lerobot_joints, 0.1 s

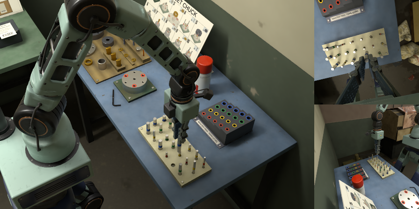R joints 40 23 26 127 -17 33 -1, 392 -106 129, 1 1 -100, 1 -100 -1, 12. Torso joints 400. Base. Camera -52 -704 1080, 35 58 -74, 85 -52 -1
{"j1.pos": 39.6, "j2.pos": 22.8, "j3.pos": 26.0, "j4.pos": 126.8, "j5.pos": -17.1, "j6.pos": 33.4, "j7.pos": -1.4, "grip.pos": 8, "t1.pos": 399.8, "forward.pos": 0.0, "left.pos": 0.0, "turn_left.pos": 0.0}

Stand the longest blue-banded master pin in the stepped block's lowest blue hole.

{"j1.pos": 33.8, "j2.pos": 26.9, "j3.pos": 25.2, "j4.pos": 119.3, "j5.pos": -17.9, "j6.pos": 36.9, "j7.pos": 3.0, "grip.pos": 0, "t1.pos": 399.9, "forward.pos": -0.1, "left.pos": 0.0, "turn_left.pos": 0.0}
